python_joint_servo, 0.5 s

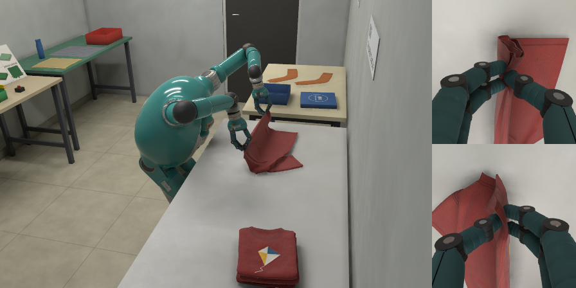R joints 143 89 -99 140 -84 75 77, 407 -206 119, 25 1 -97, -97 -3 -25, 0, tips 0 -10 145, 12 6 146, -12 8 147. L joints 136 90 -91 138 -84 78 77, 415 213 121, 25 0 -97, 97 -1 25, 0, tips 0 8 145, 12 -5 147, -12 -4 146. Torso joints 361. Base. Camera 850 -1799 997, -30 83 -46, 95 32 -4
right.servo_j([2.499, 1.551, -1.734, 2.439, -1.465, 1.315, 1.352])
right.gripper.move(0.000)
right.move_thumb(0.000, -0.010, 0.145)
right.move_index(0.012, 0.006, 0.146)
right.move_middle(-0.012, 0.008, 0.147)
left.servo_j([2.374, 1.568, -1.595, 2.416, -1.473, 1.365, 1.335])
left.gripper.move(0.000)
left.move_thumb(0.000, 0.008, 0.145)
left.move_index(0.012, -0.005, 0.147)
left.move_middle(-0.012, -0.004, 0.146)
torso.move(0.361)
base.move(0.000, 0.000, 0.000)

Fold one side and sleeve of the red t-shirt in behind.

right.servo_j([2.413, 1.533, -1.762, 2.458, -1.404, 1.292, 1.343])
right.move_thumb(0.000, 0.016, 0.130)
right.move_index(0.012, -0.014, 0.136)
right.move_middle(-0.012, -0.014, 0.136)
left.servo_j([2.292, 1.552, -1.624, 2.431, -1.404, 1.343, 1.326])
left.move_thumb(0.000, -0.016, 0.130)
left.move_index(0.012, 0.015, 0.135)
left.move_middle(-0.012, 0.015, 0.136)
